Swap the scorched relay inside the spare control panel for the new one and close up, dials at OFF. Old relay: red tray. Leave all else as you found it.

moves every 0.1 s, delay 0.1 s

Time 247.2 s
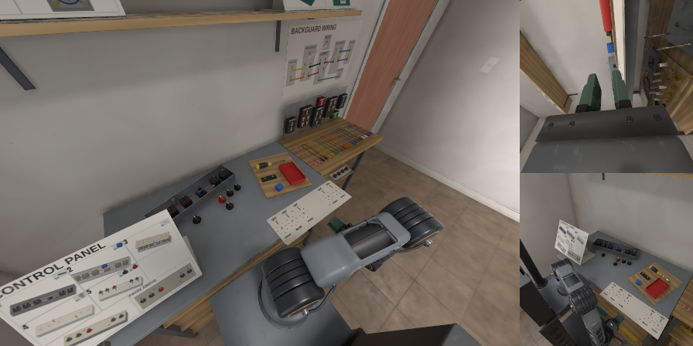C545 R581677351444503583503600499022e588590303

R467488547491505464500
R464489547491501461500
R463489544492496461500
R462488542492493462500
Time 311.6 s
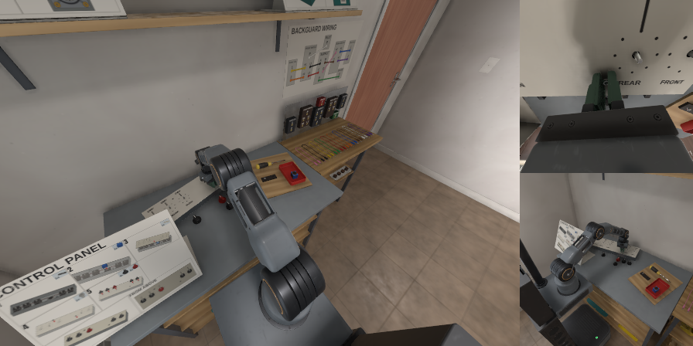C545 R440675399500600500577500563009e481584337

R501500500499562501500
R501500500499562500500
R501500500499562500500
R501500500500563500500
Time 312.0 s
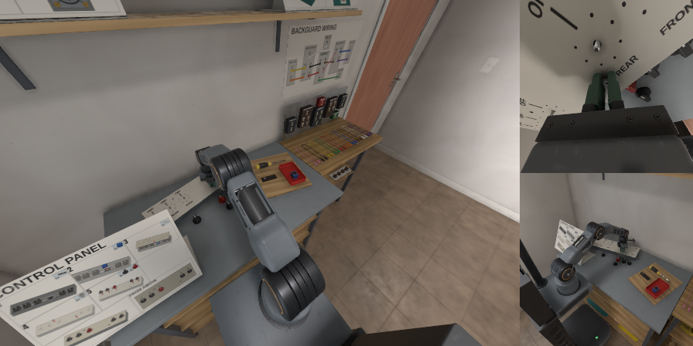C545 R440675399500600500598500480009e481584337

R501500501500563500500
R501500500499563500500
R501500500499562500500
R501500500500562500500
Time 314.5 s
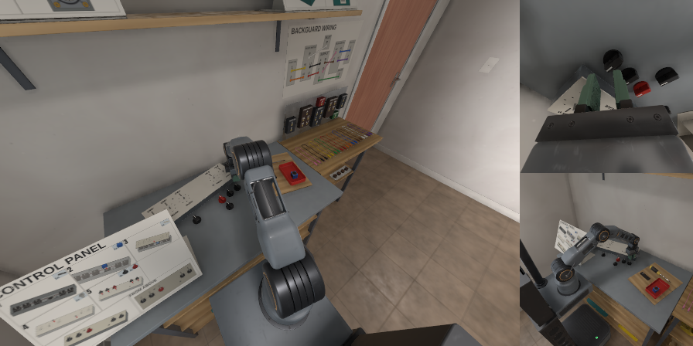C545 R473674411500600500544500410024e498580343

R547504517500450500500
R547504516501450499500
R547504516501450499500
R546505516500452499500
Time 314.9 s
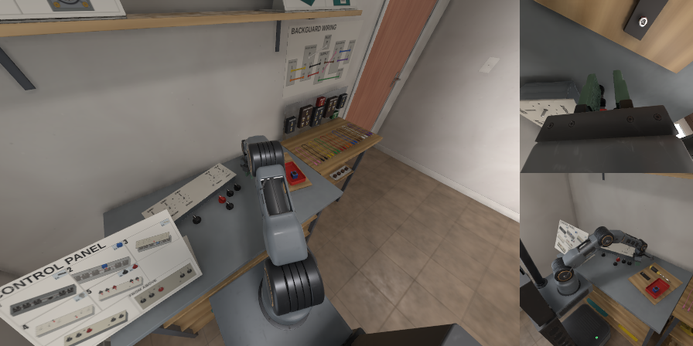C545 R495676419500600500595500469024e508583347

R536509513500462500500
R525512509500473500500
R512510505501486500500
R504506502
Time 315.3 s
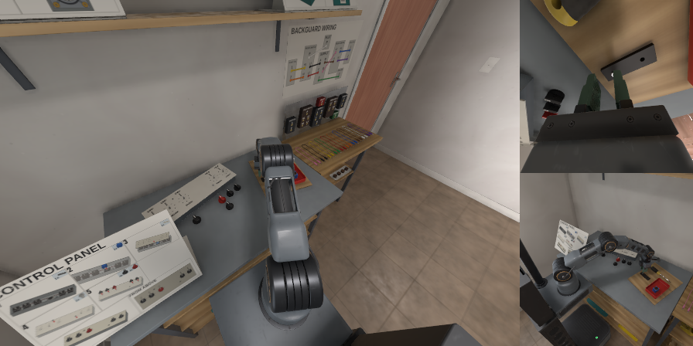C545 R506679423499600499600501509024e513588349

hold
R500501499500500499500
hold
R500500500
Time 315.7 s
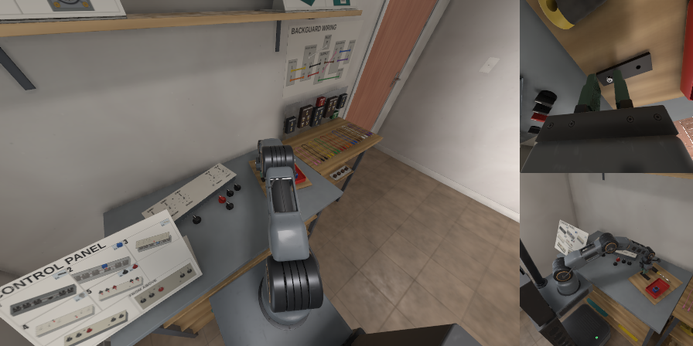C545 R507680423500600500599500510024e513588349

hold
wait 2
R502506496500500500496
R504512492
R504515493
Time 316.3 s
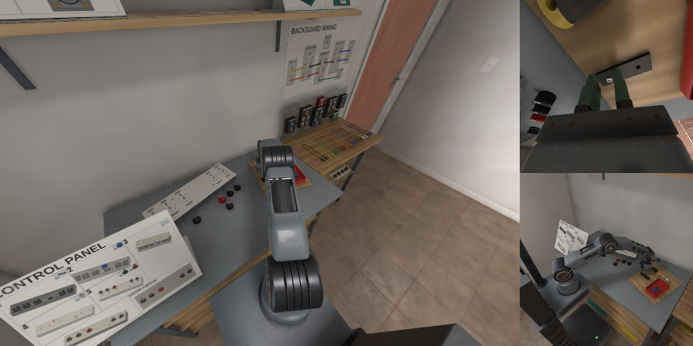C545 R507683421500600500599500510020e513588350

R502513497
R500508500
hold
hold
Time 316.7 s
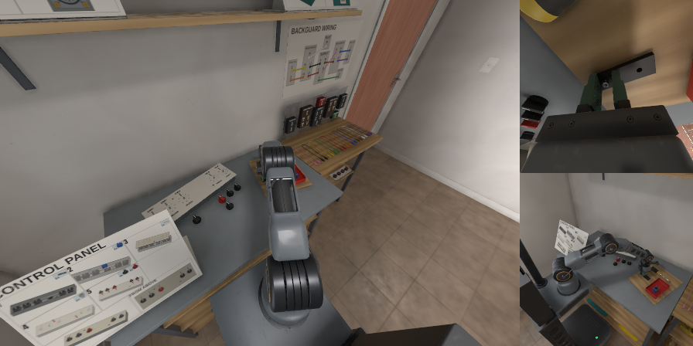C545 R508686421500600500599500510020e514589350

R500501500
R500500500500500500480
hold
hold
hold
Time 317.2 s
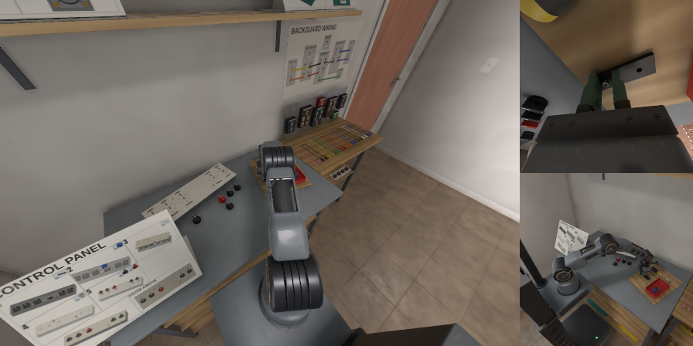C545 R508686421500600500599500510015e514589350

hold
hold
R499499500
R499494500
R499488500500499500500
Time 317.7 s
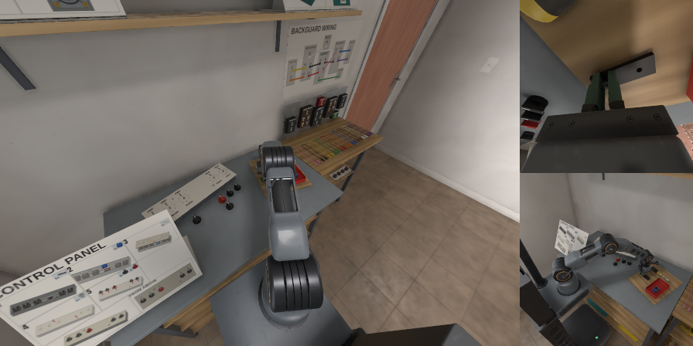C545 R508685421500600500599500510010e513589350

R493480497500494500500
R483474493500486500500
R469473488500474500500
R458476484500465500500
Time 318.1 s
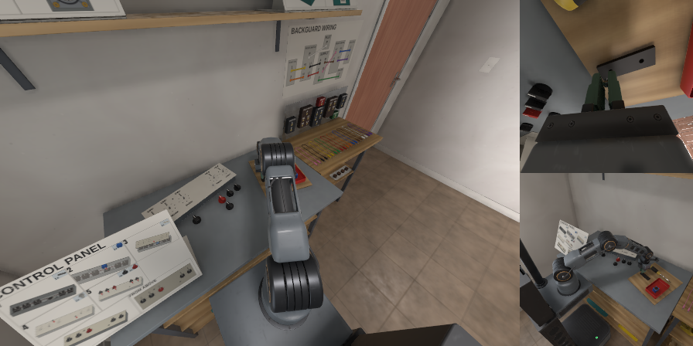C545 R503677419500600500597500524010e510581346

R452479483500461500500
R451481482500460500500
R451484481500459500500
R451488481500460500500
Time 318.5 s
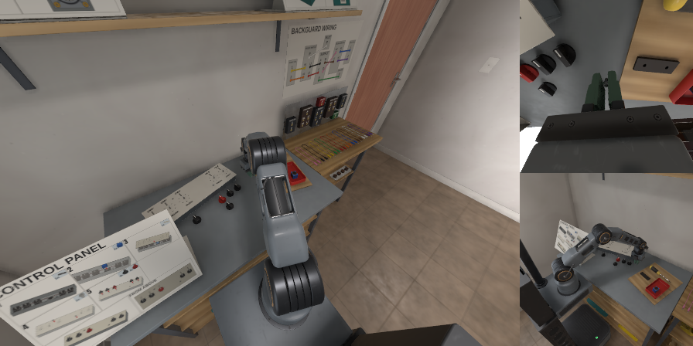C545 R484668412500600500569500572010e501574340

R450492481499460500500
R449497481499460500500
R449499481500460500500
R448500480500460500500
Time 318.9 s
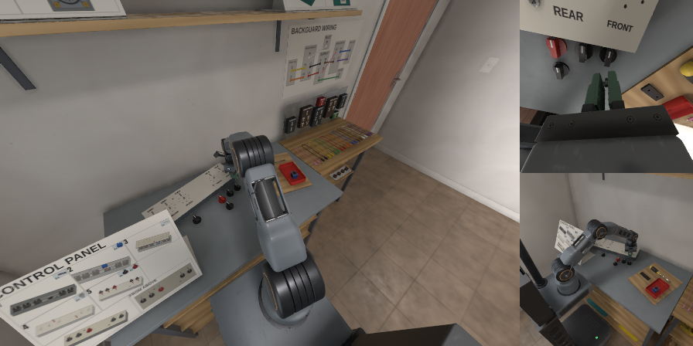C545 R463665404500600500518500598010e492574336

R448500480500459501500
R449500481500460501500
R449500481500460501500
R448500481501460500500
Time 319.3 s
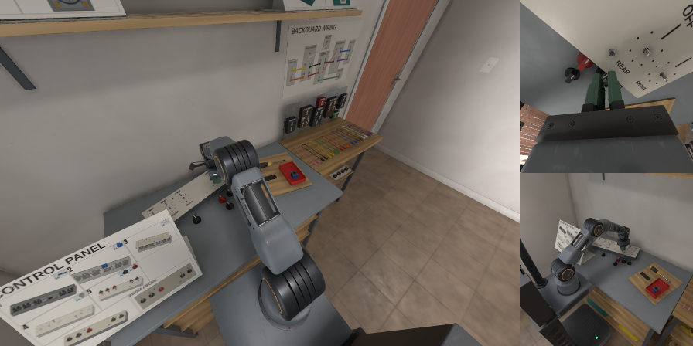C545 R442665396500600500461500592010e482577332

R448500480501459500500
R449501480500460500500
R449501480500460500500
R449502481500460501500
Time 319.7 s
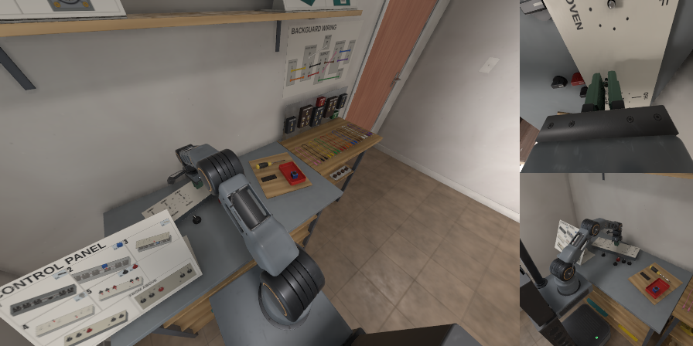C545 R420666387501600500416501555010e471584329

R449502481500460501500
R451503481500461501500
R459508484500468500500
R471512489500477500500
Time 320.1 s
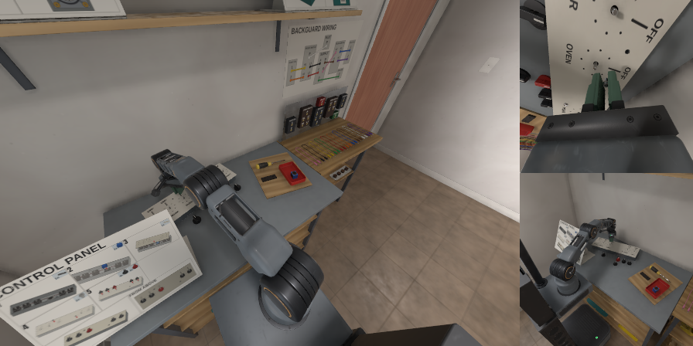C545 R399667379500600500400500501010e461598326

R485511495500488501500
R495506498
hold
hold
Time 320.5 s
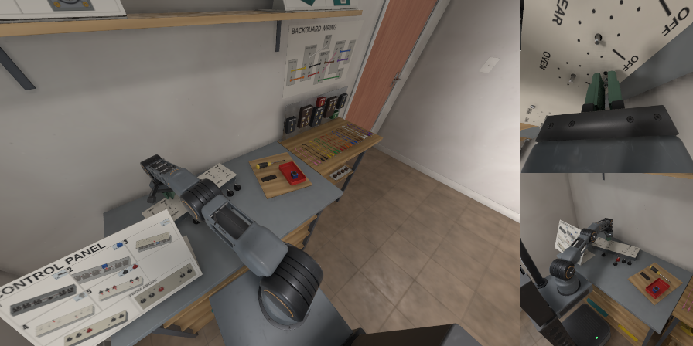C545 R394670377500600500401500486010e459604325

hold
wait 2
R501503500
R501507500
R501508500
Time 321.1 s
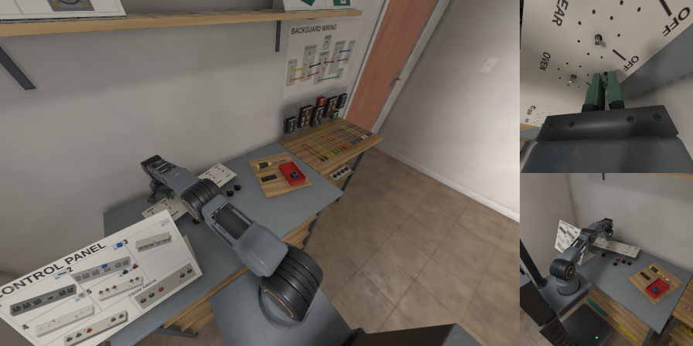C545 R394671377500600500401500487010e459604326

R500507500
R500506500
R500505500
R500503500
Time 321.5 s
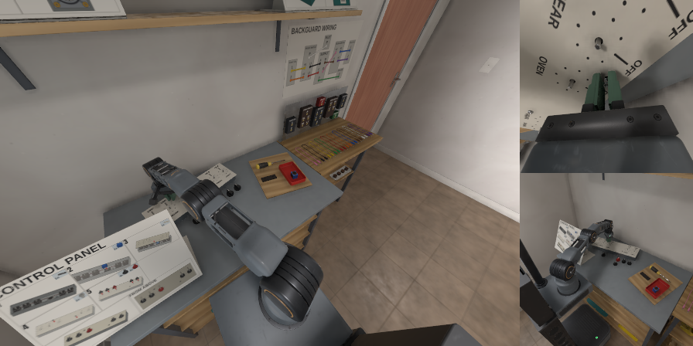C545 R394674377500600500401500487010e459606326

hold
hold
hold
R500501500
R500502500500504500500
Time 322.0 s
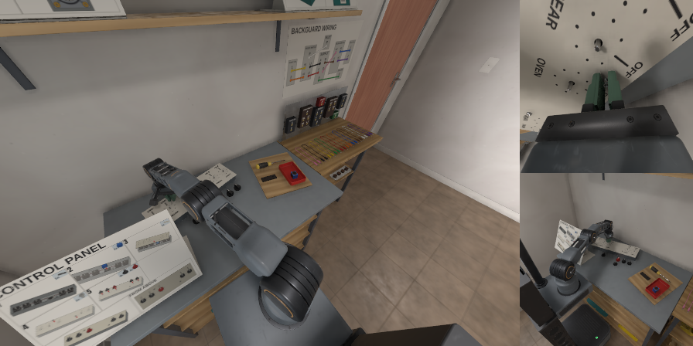C545 R394675377500600499401500487010e459606326

R500502501500524500500
R500501501500547500500
R500500501500559500500
R500500501500561500500
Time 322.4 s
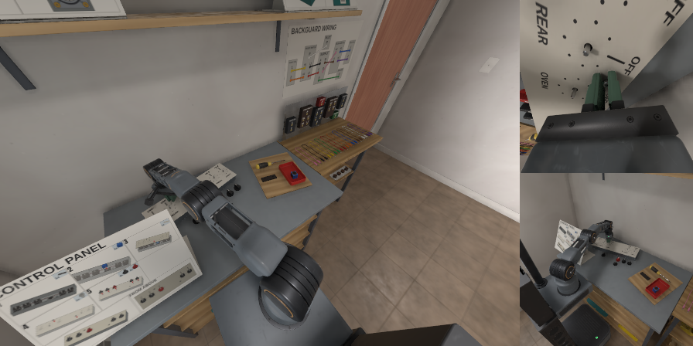C545 R394675377500600500409500540010e459606326

R500500501499562500500
R500500501499562500500
R500500501499562500500
R500500501499561500500
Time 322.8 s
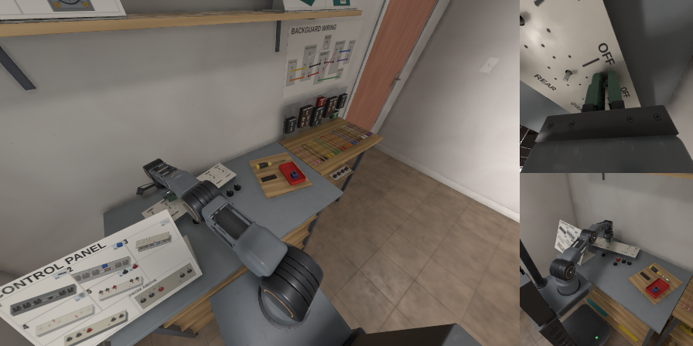C545 R394675377500600500463500593010e459607326

R500500501499561500500
R500500501499561500500
R500500501500562500500
R500500501500562500500
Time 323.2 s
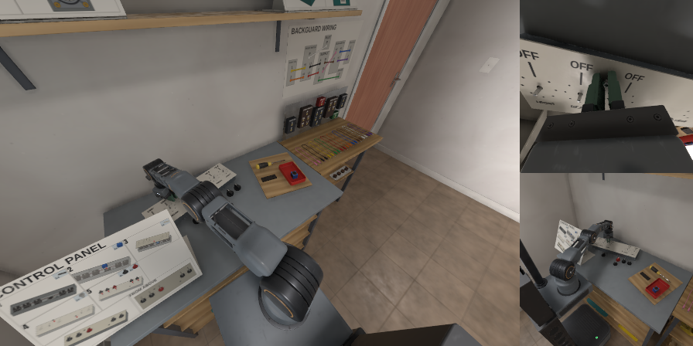C545 R394675377500600500548500588009e459607326

R500500501499561500500
R500500501499562500500
R501500501500562501500
R501500501500561501500
